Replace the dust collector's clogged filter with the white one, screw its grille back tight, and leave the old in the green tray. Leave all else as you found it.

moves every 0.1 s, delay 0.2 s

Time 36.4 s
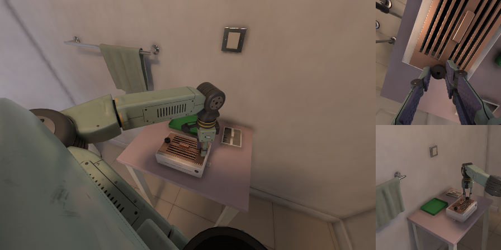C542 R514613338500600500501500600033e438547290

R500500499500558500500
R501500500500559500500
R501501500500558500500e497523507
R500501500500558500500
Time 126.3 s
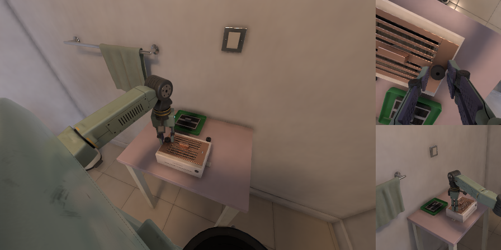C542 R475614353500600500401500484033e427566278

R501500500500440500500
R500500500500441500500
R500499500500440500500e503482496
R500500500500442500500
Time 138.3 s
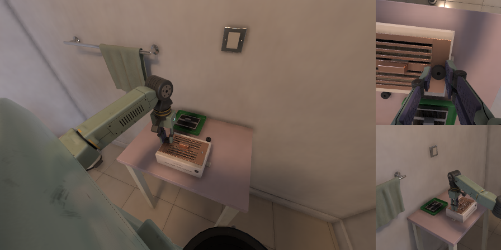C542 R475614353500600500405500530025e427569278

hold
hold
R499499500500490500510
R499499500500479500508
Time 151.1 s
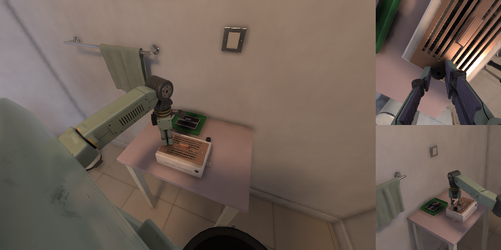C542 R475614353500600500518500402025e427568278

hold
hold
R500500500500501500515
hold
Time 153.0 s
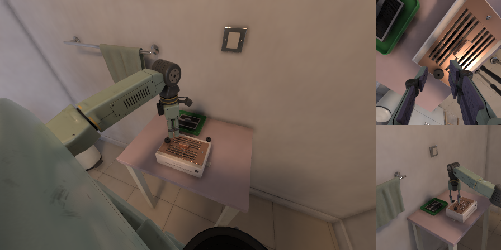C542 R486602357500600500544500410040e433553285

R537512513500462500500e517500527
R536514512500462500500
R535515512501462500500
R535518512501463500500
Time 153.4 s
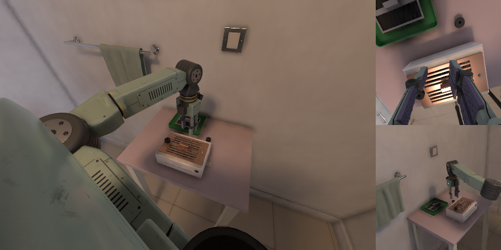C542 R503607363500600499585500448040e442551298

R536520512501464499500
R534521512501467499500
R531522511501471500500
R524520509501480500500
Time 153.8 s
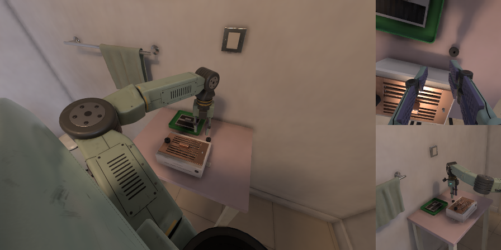C542 R518615369500600500600500499040e451550308

R515515506501488499500
R507509502500494499500
hold
R501500500
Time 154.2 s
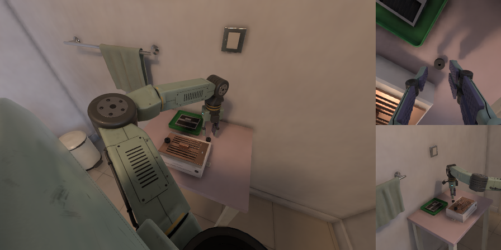C542 R525622371500600500598500521040e457552313

hold
R500501500
R500509500
R500518499
R500520499
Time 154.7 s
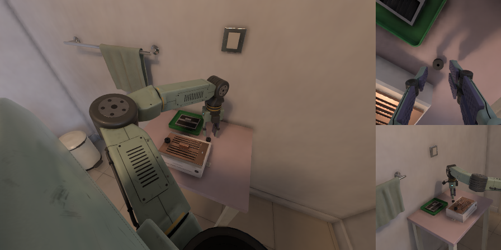C542 R526624372500600500598500521040e457553314

R500519500
R500515500501500500500
R500511500
hold
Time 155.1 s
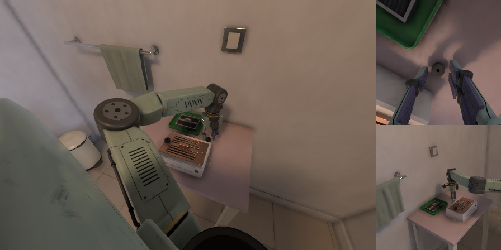C542 R526631371500600500598500521040e456556314

hold
hold
R500500500500500500482
hold
hold
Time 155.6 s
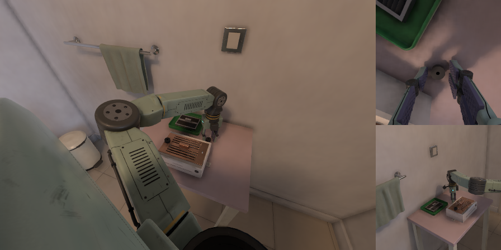C542 R526633371500600501598500521040e456557315

hold
hold
hold
R499494500500497500500
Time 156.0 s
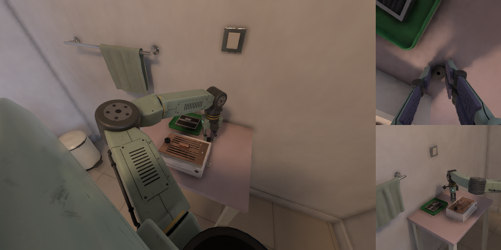C542 R526633371500600501598500521025e456557315

R499482500500491500500
R498468496500480500500
R497458489500468500500e495481488
R494458480499461500500e488491486
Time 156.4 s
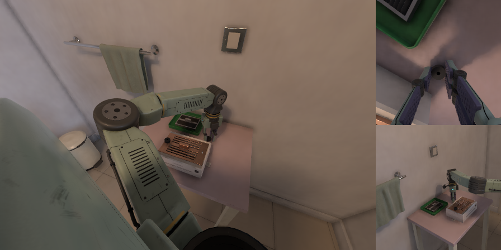C542 R525630371500600501596500527025e456555314

R490463473499457500500e482497483
R487472467499457500500e480495479
R486481463499457500500e479497477
R485488461499459500500e479495474
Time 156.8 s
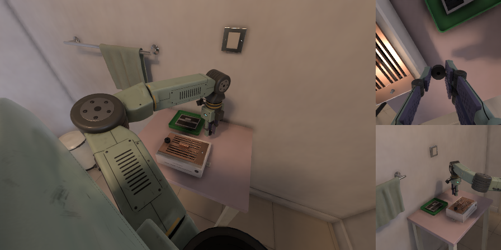C542 R523612363500600501568499574025e451549307

R486495462499465500500
R488501467498473500500
R491507474498480500500
R493510481499486500500
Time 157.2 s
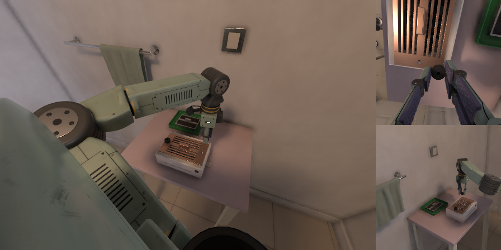C542 R517606347500600501515499599025e442546295

R497510491500492500500
R499508496500496500500
hold
hold
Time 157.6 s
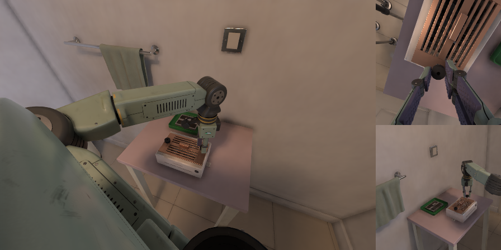C542 R514610339500600500492500600025e439544289

hold
R500501500
R500502500
R500503500
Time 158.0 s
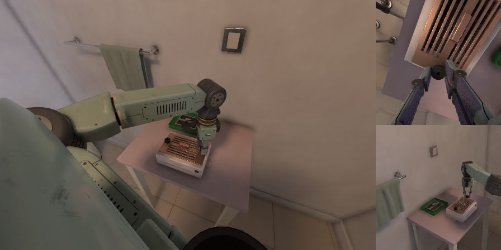C542 R514611338500600500491500600025e439545289

R500504500
R500504500
R500504500
R500504500500499500500
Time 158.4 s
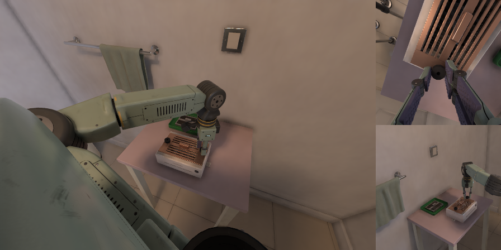C542 R514612338500600500491500600025e439545289

R500504500
R500503500
hold
R500500500
hold
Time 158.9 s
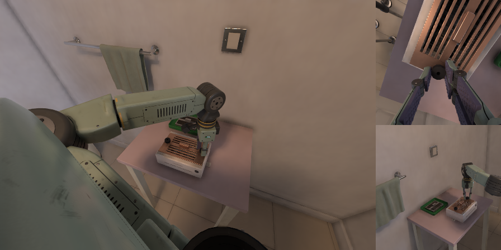C542 R514613338500600500490500600025e439546289

hold
hold
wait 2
R500500500500509500500
R500500500500520500500
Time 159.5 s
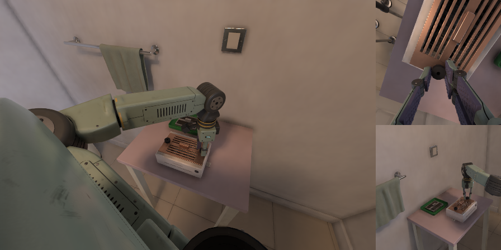C542 R514613338500600500490500599025e439545289

R500500500500537500500
R500500500499551500500
R500501500499557500500
R500501500500558500500
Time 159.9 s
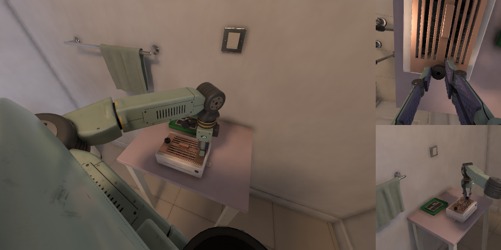C542 R514613338500600500541500591025e437551291

R500501500500558500500e497524507
R500501500499558500500
R500501500499559500500
R500501500500559500500
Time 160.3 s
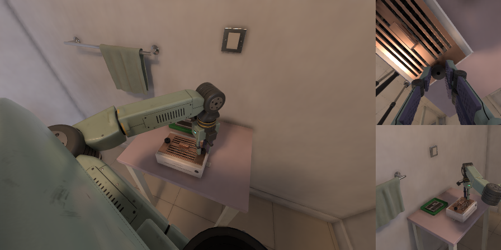C542 R514613338500600500593500537025e436558293

R500501500500559500500
R500501500500558500500e500501500
R500501500500557500500
R500501500500559500500e501502501
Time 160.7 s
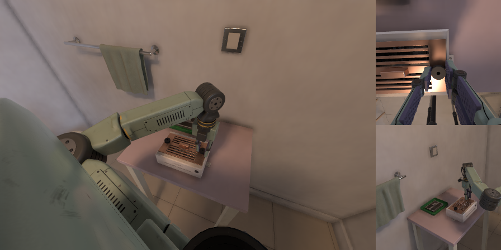C542 R514613338500600500582500442025e436565295

R500501500499559500500e500496499
R500501500500557500500
R499501500500558500500e500502500
R499501500500559501500e500496499
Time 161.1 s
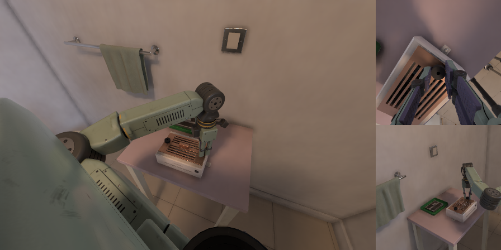C542 R514613339500600500507500400025e436566295

R499501500500558501500
R500501501500558501500e500501501
R499501501500558500500e500497499
R499501501500558500500
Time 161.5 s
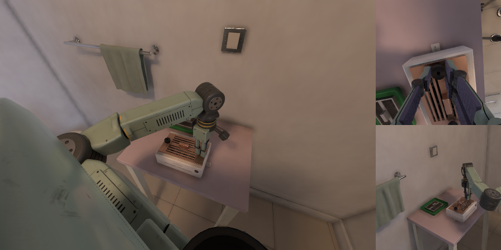C542 R514613338500600500435500424025e436566295

R499501501500559501500e500499500
R500501501500558501500e501494500
R500501501500557500500
R499501501500556500500
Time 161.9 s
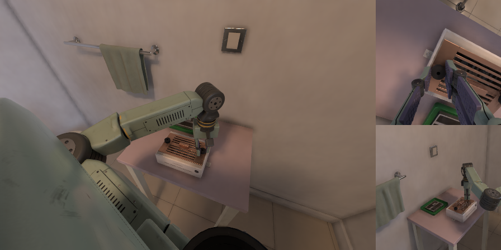C542 R514613338500600500400500502025e436566295

R500501501500543500500
R500501501500529500500
R500501501501514500500
hold
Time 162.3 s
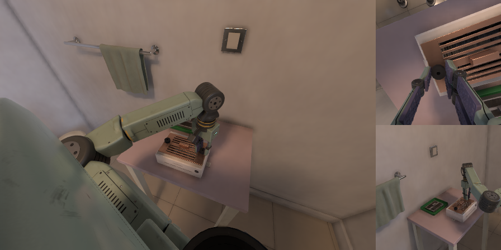C542 R514613338500600499426501568025e436570296

R500501501500501500500
hold
hold
R500500500500500500500
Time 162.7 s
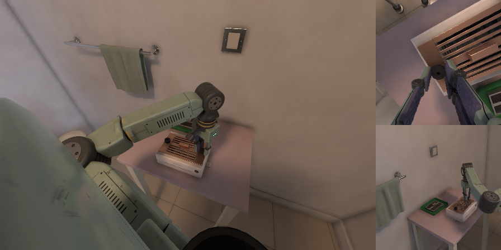C542 R514613338500600499433501574025e436571297

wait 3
R500501501500490500510
R500501501500479500508
R500501501500463500500
R500500500500448500500
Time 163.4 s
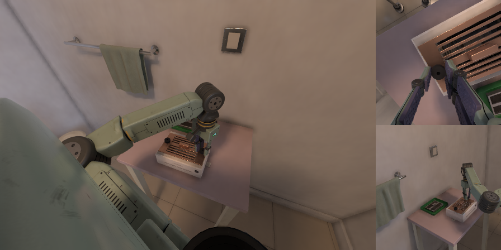C542 R514614338500600500429501570026e436570296

R500500499500442500500
R500500500501441500500
R500500500500441500500
R500499500500440500500
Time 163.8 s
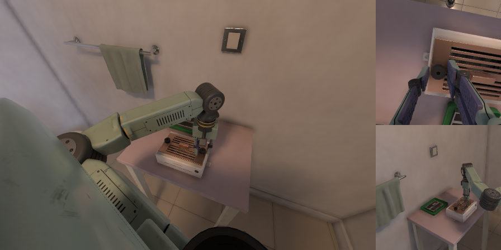C542 R514614339500600500400500508033e436565295

R500499500500440500500
R499500500500440500500e502477492
R499500500500441500500
R500500500501440500500
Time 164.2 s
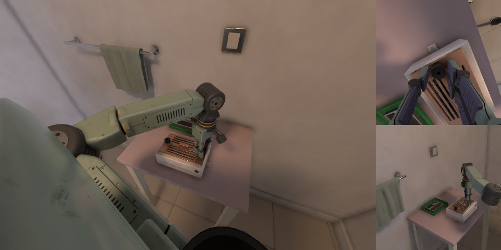C542 R514614339500600500432500427033e437557293

R501500500501442499500e501495498
R500500500500441499500e499500499
R500500500500441500500e499503501
R500499500500441500500e501498500
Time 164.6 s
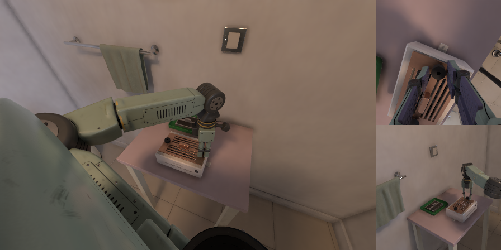C542 R514614339500600500524500403033e438549290

R500500500500442500500e500500500
R499500500500441500500e501499500
R500500500500441500500e499503501
R500500500500441500500e500500500
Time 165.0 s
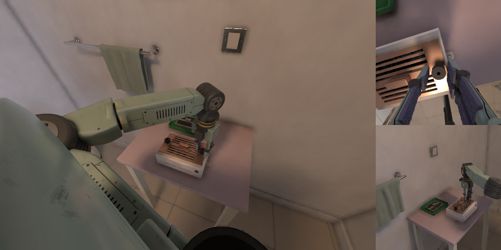C542 R514614339500600500586500449033e438549290

R501500500500441500500e500502501
R500500500500440500500e500500500
R500500500500441500500e500498499
R500500500500442500500e501499500
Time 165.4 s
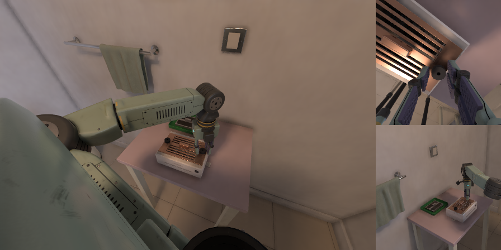C542 R514614339500600500589500545033e438550290

R500500500500441500500
R500500500500444500500e504483495
R500499499500455500500e504490498
R500500500500471500500e498507502
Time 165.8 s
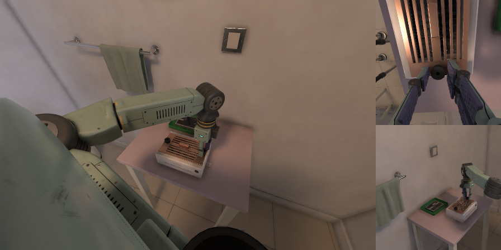C542 R514614339500600500532500595033e438548290

R500500501500486500500
hold
R500500499500499500500e500503501
hold
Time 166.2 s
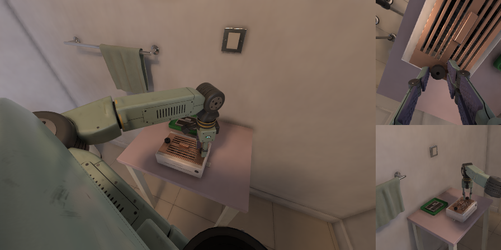C542 R514614339500600500485500599033e438547290

hold
R500500500500509500489
R500500500500521500500
R500500500500537500500
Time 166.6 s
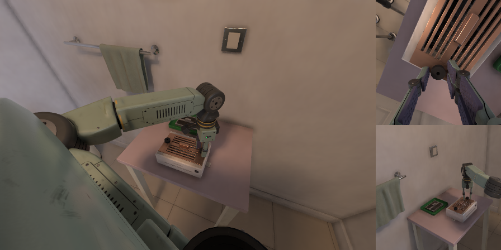C542 R514613338500600500484500599033e438548290

R500500500500551500500
R500500501500557500500
R500500501500558500500e498521507
R500500501500560500496
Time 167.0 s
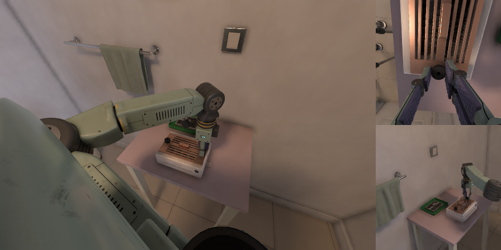C542 R514613338500600500536500593025e437553291

R500500500500559500500
R500500500500558500500
R500500500500559500500
R500500500500558500500e500503501
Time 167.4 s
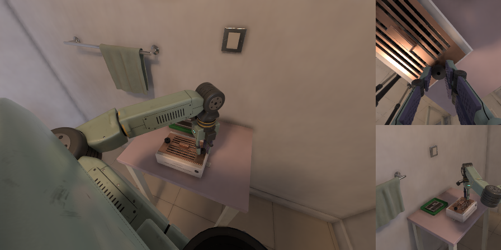C542 R514614338500600500595500531025e436562294

R500500500500560500500
R500500500500559500500e500505501
R500500500500560500500e501495499
R500500500500558500500
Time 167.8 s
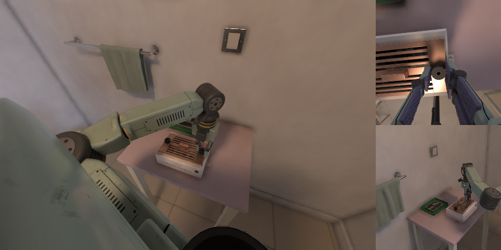C542 R514614339500600500577500436025e436566295

R499500500500560500500e501503501
R499500500500559500500e501496499
R499500500500558500500
R499500500500559501500e501503502
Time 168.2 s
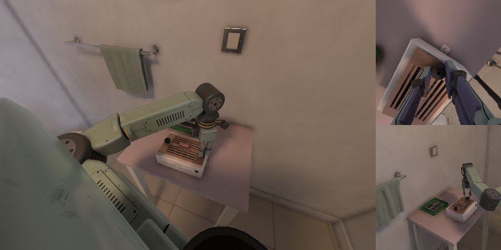C542 R514614339500600500509500400025e436566295

R499500500500560501500e501496500
R499500500500560501500
R499500501500560500500e500500500
R499500501500559500500e500497499
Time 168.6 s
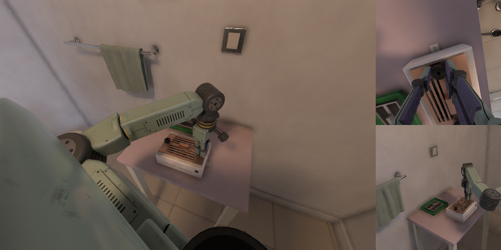C542 R514614338500600500421500439025e436566295

R499500501500560501500
R499500501500559501500e500498500
R499500501501557500500e500494498
R499500501501543500500
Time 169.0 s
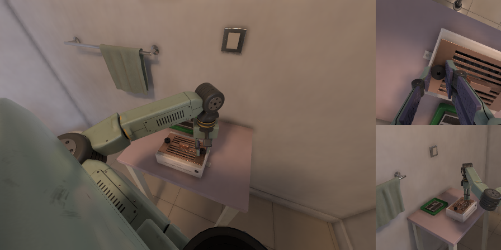C542 R514614338500600499401500512025e436567296

R499500501500529500500
R500500501500514500500
R500500501501505500500
hold
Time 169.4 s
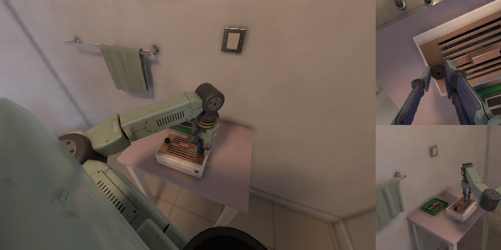C542 R514614338500600499431501573025e436568295

hold
R500500501500490500510
R500500501500479500508
R500500501501463500500
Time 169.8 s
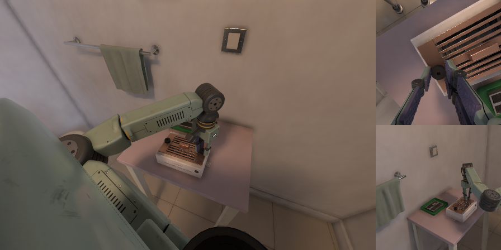C542 R514614338500600500432500573025e436567295

R500500500501448500500
R500500500500442500500
R500500500500442500500e502480495
R500500500500441500500
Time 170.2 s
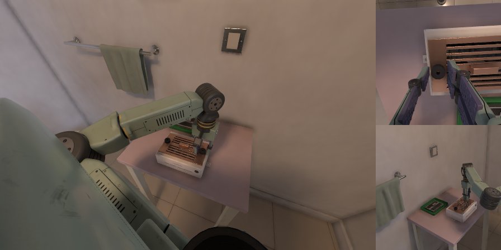C542 R514614338500600500405500530033e436563294

R500500500500441500500
R500500500500440499500e503477492
R500500500500441499500
R499499500500442500500e500494497
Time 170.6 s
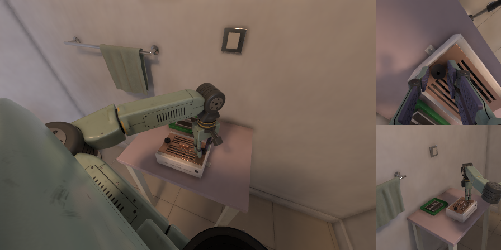C542 R514614339500600500424500435033e437552291

R500499500500441500500e500498499
R500500500500441500500e499504501
R500500500501441500500
R500500500501441500500e500501500
